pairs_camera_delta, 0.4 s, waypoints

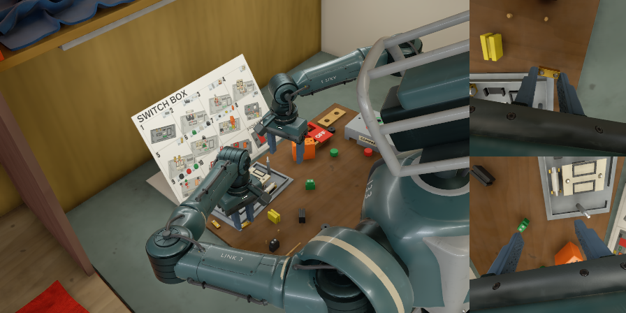R 141 -8 1266, 11 75 65, -80 -32 51, 75. L 24 166 1202, 12 75 65, -82 45 -37, 29. Base. Camera 957, -12 -76 -64

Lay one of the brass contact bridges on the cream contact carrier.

R: position x=+84 y=-15 z=-17 rotation rx=-0.7 ry=-3.4 rz=-3.8 | L: position x=+12 y=-61 z=+22 rotation rx=+2.6 ry=+17.8 rz=+15.1 grip=-4 | base forward=+0 left=+0 turn_left=+0.0
